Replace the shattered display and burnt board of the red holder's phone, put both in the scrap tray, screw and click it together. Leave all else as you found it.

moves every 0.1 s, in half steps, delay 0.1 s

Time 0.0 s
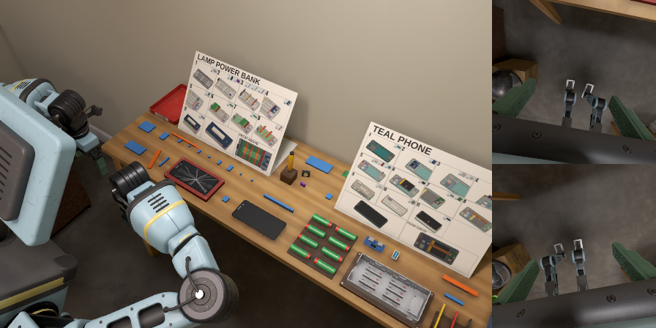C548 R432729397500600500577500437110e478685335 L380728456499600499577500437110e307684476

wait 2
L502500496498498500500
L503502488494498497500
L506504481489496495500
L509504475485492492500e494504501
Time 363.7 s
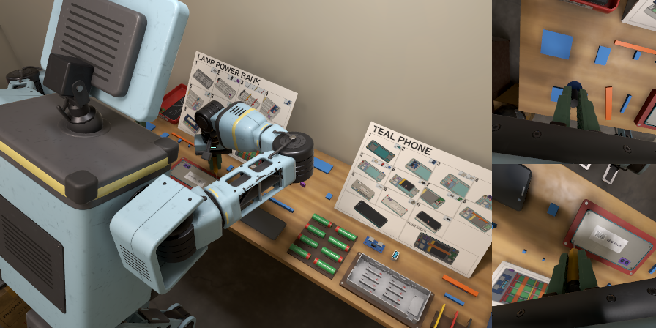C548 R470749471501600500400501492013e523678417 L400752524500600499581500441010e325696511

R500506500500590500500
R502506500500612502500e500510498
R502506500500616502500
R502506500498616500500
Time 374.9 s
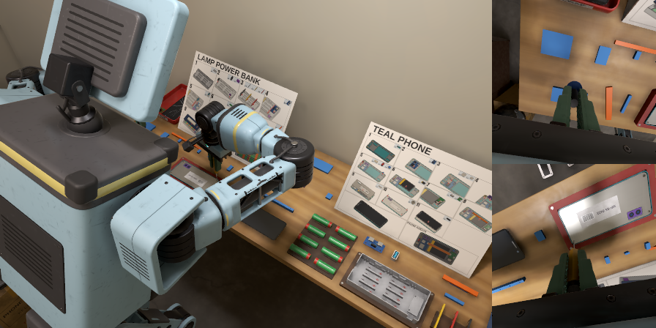C548 R471749471500600500446500584013e524683416 L400752524500600499581500441010e325696511

R502504498498618498500
R502504498498618500500
R502504498498616500500e498510500
R502504496498616500500
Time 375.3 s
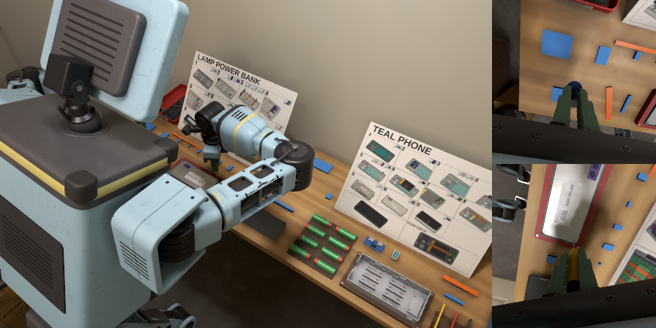C548 R470749471500600500518500598013e524685416 L400752524500600499581500441010e325696511

R502504496498618500500
R502504498496618499500e498514500
R500504498496618499500
R500504498496618499500
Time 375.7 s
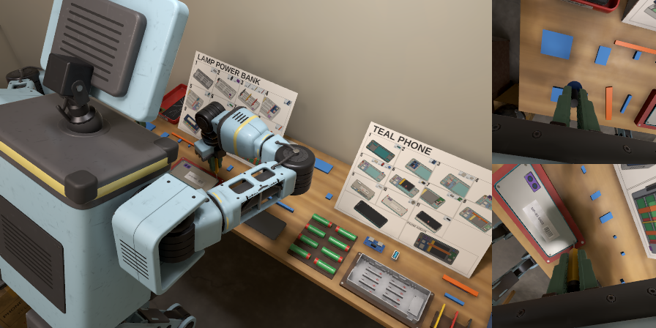C548 R471749471500600500591500541013e524688415 L400752524500600499581500441010e325696511

R501504496498616500500e498514498
R502504496498618502500
R501504496498618502500
R499504496498618500500e496518498
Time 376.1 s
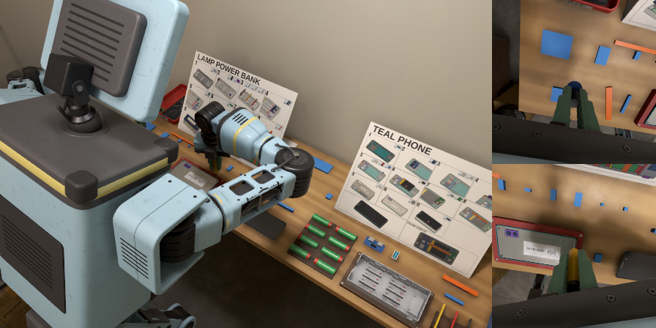C548 R471749471500600500591500458013e523691414 L400752524500600499581500441010e325696511

R499504496498618500500
R500506498498618502500
R500506498498608502500e496516498
R500504498498570502500
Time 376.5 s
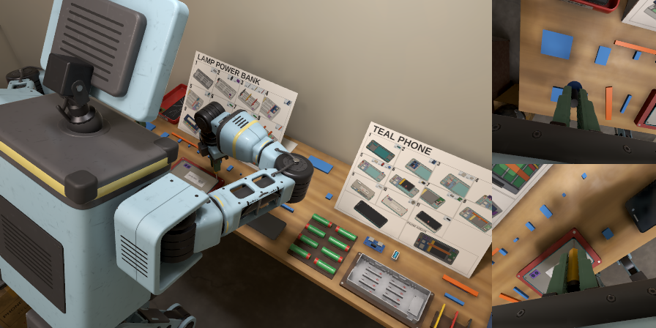C548 R470749471501600500528500404013e523695414 L400752524500600499581500441010e325696511

hold
R500504500498506500500
hold
hold
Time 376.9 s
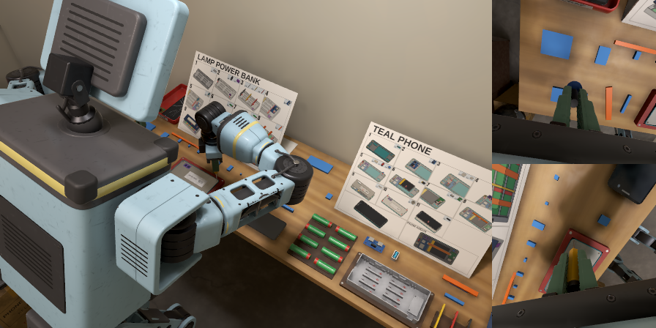C548 R470749471501600499508499400013e522695414 L400752524500600499581500441010e325696511

R500500498
R500496498500492500500
R500496498500454500500
R500496498500410500500
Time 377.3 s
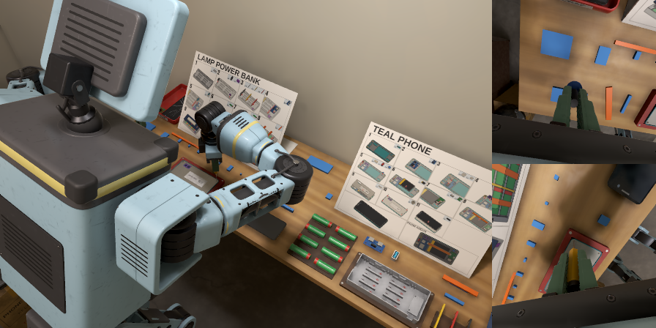C548 R470749471501600500515500401013e523694414 L400752524500600499581500441010e325696511

R500498498500390500500
R500500498500386500500e503478504
R500500500500384500500
R502498502500384500500
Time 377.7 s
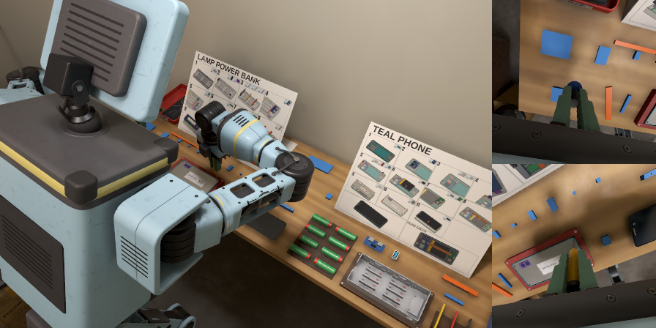C548 R471749471501600499581499442013e523690415 L400752524500600499581500441010e325696511

R500500500500386500500
R500500500500386500500e501482504
R500500498502384498500
R502498500502384500500
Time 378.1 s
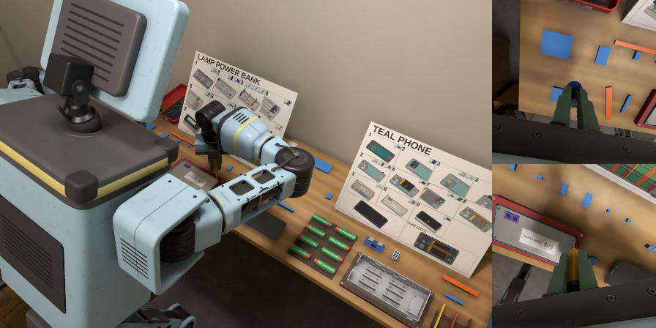C548 R471749471501600499599500513013e524688415 L400752524500600499581500441010e325696511

R500500500500384500500e502484502
R500500502500386500500
R498500502500386498500
R500500502500384500500
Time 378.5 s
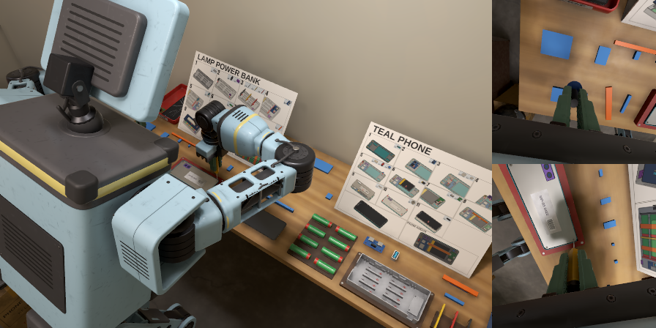C548 R471749471501600499546500589013e524685416 L400752524500600499581500441010e325696511

R502500500502384500500e502486500
R502500500502384500500
R500500500502384500500
R498500502500386500500
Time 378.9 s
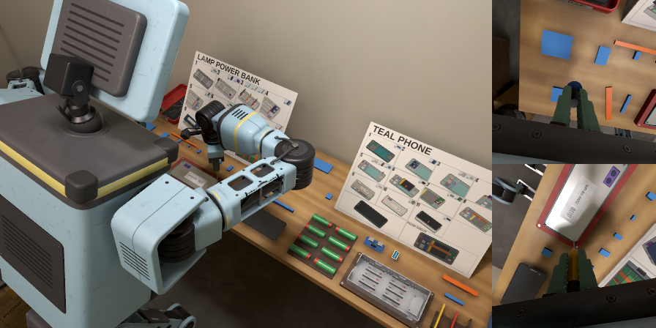C548 R471749471501600499473501596013e524683416 L400752524500600499581500441010e325696511

R498500502500386498500e497486506
R498500502500384498500
R500498498502384500500
R502500500500392502500
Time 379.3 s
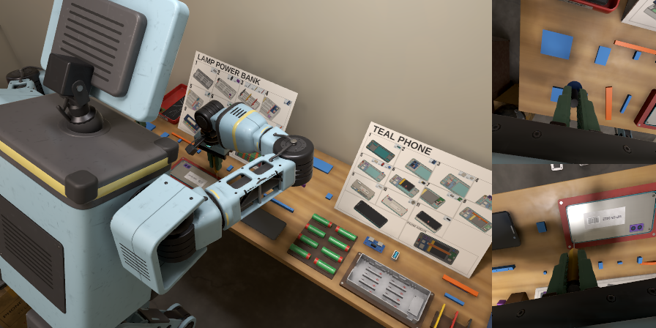C548 R470749471501600499405502533013e524681417 L400752524500600499581500441010e325696511

R500506500500432500500e500494502
R498510500500484500500
R500506500500544500500
R502506500500590500500
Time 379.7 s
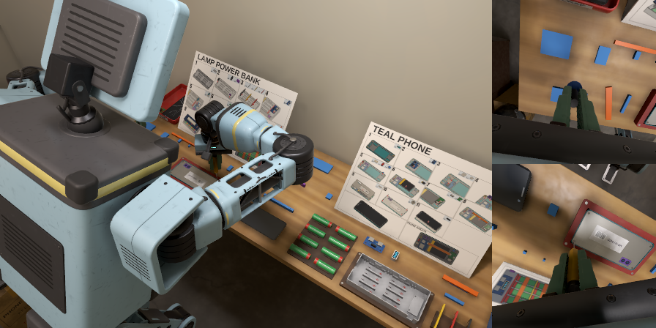C548 R471749471501600499400501498013e523680417 L400752524500600499581500441010e325696511

R502504500500612500500e501510496
R502504500500616500500
R502504500500618500500
R504504499500618500500e500512498
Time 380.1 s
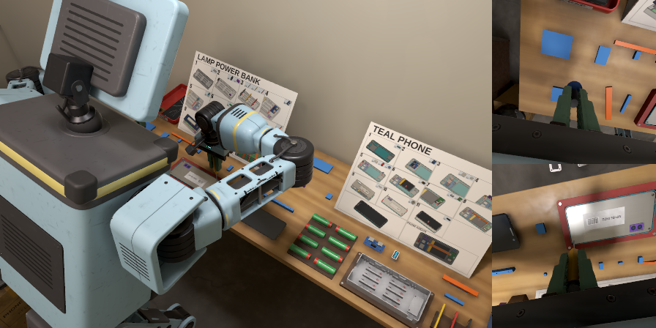C548 R471749471500600499422501562013e524682416 L400752524500600499581500441010e325696511

R504504501498618500500
R502504498498618500500
R502504498498618498500e498510500
R502504498498618500500
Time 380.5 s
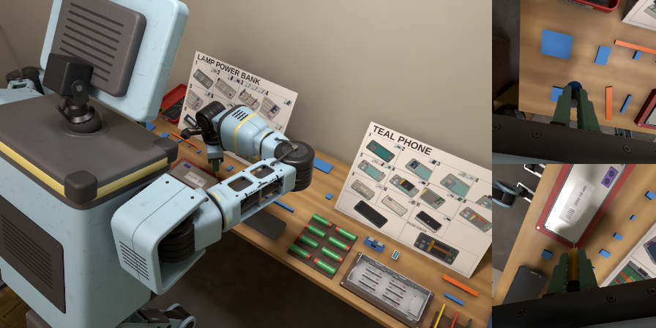C548 R470749471500600500507500600013e524685416 L400752524500600499581500441010e325696511

R502504496498618500500
R502504496498618500500e498514500
R502504498496618499500
R500504498496618499500
